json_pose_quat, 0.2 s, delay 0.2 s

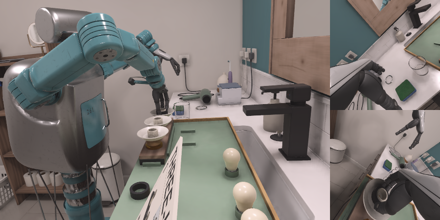R 426 53 109, 1 0 -100, 22 98 0, 42, tips 15 18 124, 24 75 125, 6 75 125. L 428 333 227, 0 0 -100, -100 0 0, 96, tips 15 12 123, 21 -106 124, 4 -106 125. Base. Camera 567 -836 368, -14 95 -28, 99 11 -9
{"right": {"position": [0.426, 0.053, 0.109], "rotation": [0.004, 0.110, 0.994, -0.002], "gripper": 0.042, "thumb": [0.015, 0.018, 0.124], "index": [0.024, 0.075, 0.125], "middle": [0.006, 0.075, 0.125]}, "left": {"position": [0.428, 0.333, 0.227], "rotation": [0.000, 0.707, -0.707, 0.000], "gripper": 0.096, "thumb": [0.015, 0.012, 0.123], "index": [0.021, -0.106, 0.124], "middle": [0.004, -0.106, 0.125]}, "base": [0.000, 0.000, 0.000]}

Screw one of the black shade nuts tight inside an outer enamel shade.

{"right": {"position": [0.426, 0.054, 0.111], "rotation": [0.004, 0.350, 0.937, 0.002], "gripper": 0.027, "thumb": [0.016, 0.041, 0.119], "index": [0.022, 0.063, 0.123], "middle": [0.006, 0.064, 0.122]}}
